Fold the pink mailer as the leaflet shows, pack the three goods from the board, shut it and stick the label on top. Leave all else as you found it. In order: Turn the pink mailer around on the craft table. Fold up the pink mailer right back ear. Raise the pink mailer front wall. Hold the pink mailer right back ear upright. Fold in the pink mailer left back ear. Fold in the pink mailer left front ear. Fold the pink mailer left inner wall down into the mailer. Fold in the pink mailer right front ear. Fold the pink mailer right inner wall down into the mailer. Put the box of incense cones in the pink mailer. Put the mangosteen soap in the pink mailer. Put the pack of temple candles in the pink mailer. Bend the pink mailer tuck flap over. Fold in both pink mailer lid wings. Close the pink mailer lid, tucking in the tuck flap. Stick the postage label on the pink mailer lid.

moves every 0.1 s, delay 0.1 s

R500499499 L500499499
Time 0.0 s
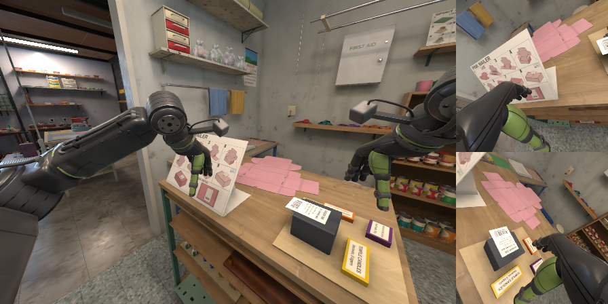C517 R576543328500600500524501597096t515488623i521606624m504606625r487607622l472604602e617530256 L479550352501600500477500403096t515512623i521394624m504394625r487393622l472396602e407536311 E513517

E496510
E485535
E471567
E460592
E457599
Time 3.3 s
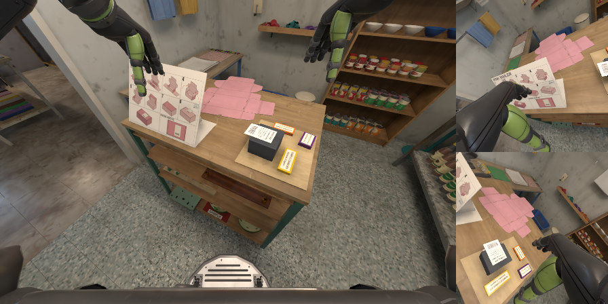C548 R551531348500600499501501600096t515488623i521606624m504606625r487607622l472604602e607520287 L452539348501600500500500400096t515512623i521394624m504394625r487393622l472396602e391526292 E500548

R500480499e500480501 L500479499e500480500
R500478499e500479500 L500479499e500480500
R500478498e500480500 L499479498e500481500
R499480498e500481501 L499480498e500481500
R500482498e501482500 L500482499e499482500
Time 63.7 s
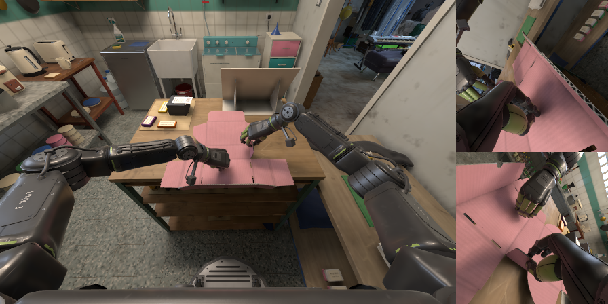C548 R529622376502595532400503496012t518549621i524561623m504591625r487591622l473583609e590582302 L490636353501594535400502499000t513453618i522457623m503452625r488449622l472447609e402571304 E500548

R500494482
R499495483
R498497482
R499499482
R499502482
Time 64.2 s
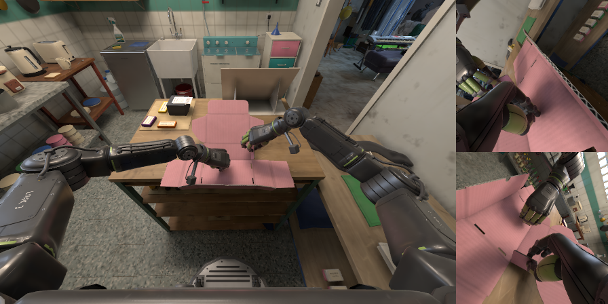C548 R530621367502595532400503496012t517549621i524562623m504591625r487591622l473583609e596582298 L490636353501594535400502499000t513453618i522456623m503452625r488449622l472447609e402571304 E500548

R499504482
R499506482
R499508483
R498511484
R498513485
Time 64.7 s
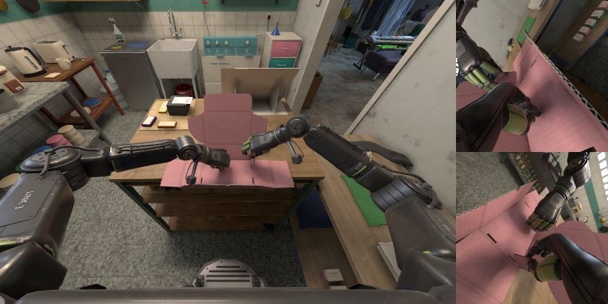C548 R530623359502595533400503497011t515550621i524562623m504591625r487591622l473583609e601584293 L490636353501594535400501499000t513453618i522456623m503452625r488449622l472447609e402571305 E500548

R498515490
R498516496499499498500 Lt496504501
R499517499499499496500 Li504488503
R499519502499499496500t500505497
R499520504499499497500t500506496
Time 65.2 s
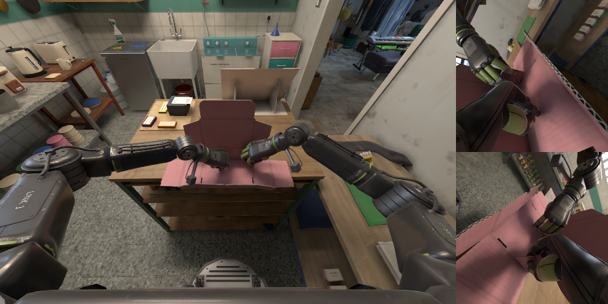C547 R529629356503595532400505496011t517550620i525563623m504591625r487591622l473583609e602587292 L490636354501593536400501499000t513453618i522456623m503452625r488449622l472447609e402572305 E500548

R499520505499500497500t500508495
R500520505500500496500t502514493
R501521504500500496500t503520491
R501522503499500496500
R501522502499500496500
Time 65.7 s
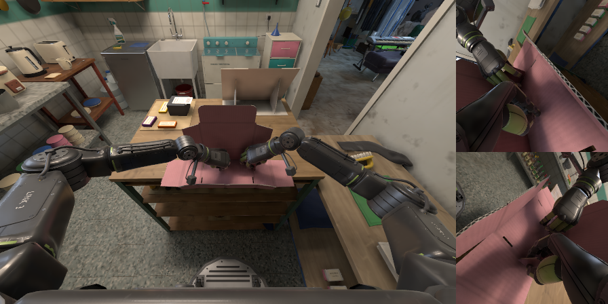C547 R529635356507594533400509496014t514544622i523555620m504591625r487591622l473583609e601588292 L490636354501593536400502499000t513453618i522456623m503452625r488449622l472447609e402572305 E500548

R501519501
R502515501
hold
Rm500501500
R502515501 L495515500i505487503m499497501r500499500
R502517501m500502501 L495504497t496516504i505478505m499486504r499488503l497490502
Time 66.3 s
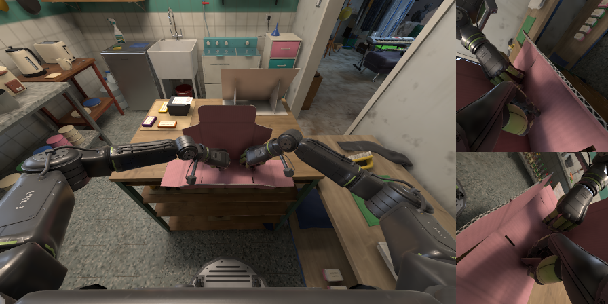C547 R529637357508594533401510496014t514544622i523555619m504590625r487591622l473583609e600589292 L490636354501593536400501499000t513453618i522456623m503452625r488449622l472447609e402572305 E500548

R502520501 L495491493t495536506i505457505m497464506r499470505l496469501
Rm500503502 L495476491497497499500t496559503i506445501m497449504r499454502l498455495
L493464493496493497500t501547499i501454496m500460499r501459498l501465494
L488459493493488495500t503529497i498472495m503478497l502481494
L484456494490483492500t503511498i497487496m503488496r501487496l503491496e478480487
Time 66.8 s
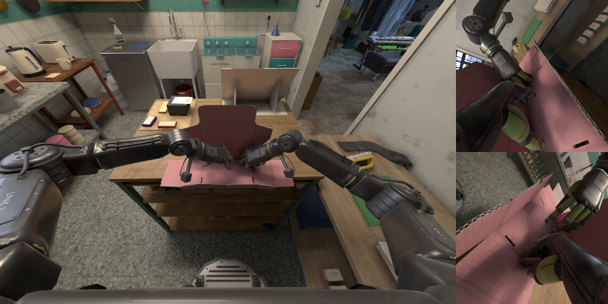C548 R528637356507594533401509496014t514543622i523554619m504590625r487591622l473583609e600589292 L487624349500595531400503491090t510507622i528403627m501402629r487402624l470403606e398567303 E500548

L481456497489481491500t502503500i497494498l502494497e479479486
L482458501489482491500t502500500i497498499m501495498
L486464508490484493500t502500501
L490470516492487495500i498500500r500499500
L494477525494491496500
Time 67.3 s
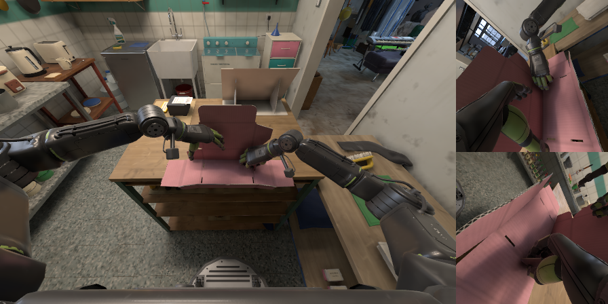C547 R529637356507594533400509496014t514543622i523554619m504590625r487591622l473583609e600590292 L479603348507599515409513461096t513513622i523394624m503393626r487394622l472396602e388558297 E500548

L498483532495494497500t501499500m500501499
L500487536496496498500t501499500
L500488535497497498500
L492497511i499501500m501500500
L482507482l497498499e480499482
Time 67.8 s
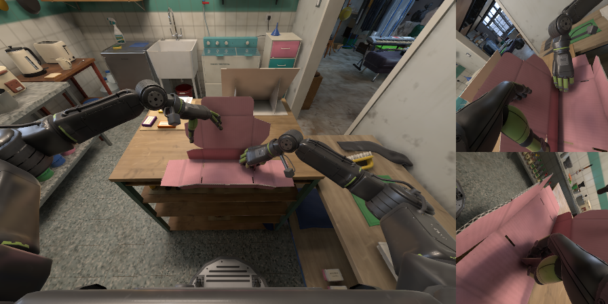C548 R528637356507594533400509496014t514543622i523554619m504590625r487591622l473583609e600589291 L477593363512599507415514449096t515512622i522394624m503394625r487393622l474397603e393555302 E500548

Rm500502501 L476513466i499500500
Rm500503501 L475513466
Rm501504501 L469518477501500501500
Rm501505501 L462523490502499502500l501500500
Rm501506502 L458525497502499502500
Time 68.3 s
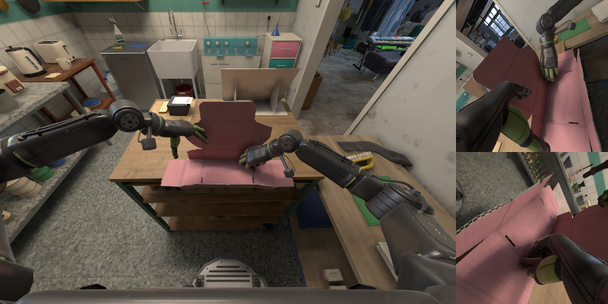C547 R529637356507594533400509496014t514543622i523554619m504590625r487591622l473583609e600590292 L462601348511599510415514449096t515512622i521394624m504394625r487393622l471395602e380557288 E500548

Rm501507502 L457525501502498501500
L458524507500496500500
L459523512498494499500
R503520501 L464522518498493498500e496502491
L470522523498493497500
